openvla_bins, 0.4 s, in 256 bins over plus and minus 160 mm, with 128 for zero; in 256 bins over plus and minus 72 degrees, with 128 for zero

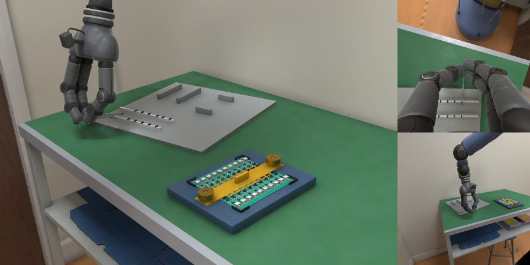R -226 -37 963, -16 97 17, -79 -23 56, 0, tips 0 -10 176, 15 9 178, -15 9 178. Camera 1189, -5 -91 -41

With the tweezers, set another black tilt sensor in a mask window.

146 103 91 125 130 130 0 128 128 128 128 128 128 128 128 128
